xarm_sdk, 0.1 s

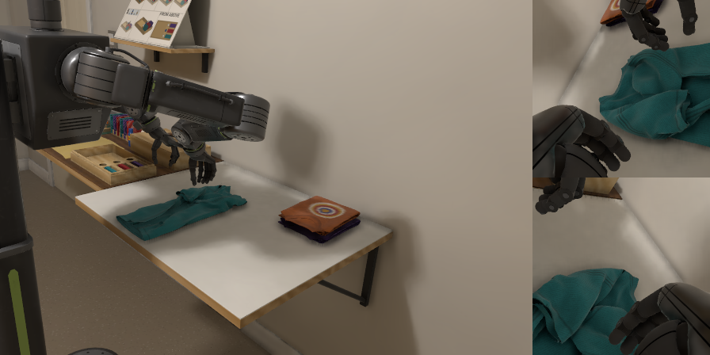R 447 -27 882, -9 -3 -100, 93 37 -10, 21, tips 13 22 104, 18 56 105, 3 56 105, -10 57 102, -24 58 92. L 439 147 895, -10 7 -99, -80 58 12, 34, tips 13 -16 104, 18 -62 105, 3 -63 105, -10 -63 102, -23 -64 92. Base. Camera -336 -1041 1385, 69 64 -35, 70 -71 7
right.set_servo_cartesian([446.7, -27.5, 882.0, -174.4, -0.1, 111.5])
right.set_gripper_position(224)
right.move_thumb(12.7, 22.4, 104.2)
right.move_index(17.6, 56.3, 105.4)
right.move_middle(3.3, 56.2, 104.9)
right.move_ring(-10.5, 56.6, 102.4)
right.move_little(-23.6, 58.4, 92.0)
left.set_servo_cartesian([438.8, 146.7, 895.0, 173.1, 0.1, -125.8])
left.set_gripper_position(360)
left.move_thumb(12.7, -15.9, 104.3)
left.move_index(17.5, -62.4, 104.9)
left.move_middle(3.3, -62.9, 105.4)
left.move_ring(-10.5, -63.1, 102.3)
left.move_little(-23.1, -64.4, 91.5)
base.move(0.0, 0.0, 0.0)

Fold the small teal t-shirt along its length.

right.set_servo_cartesian([448.5, -11.6, 870.3, -175.8, -0.1, 109.0])
right.set_gripper_position(226)
right.move_thumb(12.7, 22.4, 103.9)
right.move_index(17.9, 55.8, 104.7)
right.move_middle(3.3, 56.9, 105.1)
right.move_ring(-10.5, 56.2, 101.6)
right.move_little(-23.6, 58.2, 92.0)
left.set_servo_cartesian([437.4, 153.9, 893.3, 173.1, 0.1, -127.8])
left.set_gripper_position(361)
left.move_thumb(12.7, -16.0, 104.3)
left.move_middle(3.5, -63.8, 105.3)
left.move_little(-23.0, -64.5, 91.5)
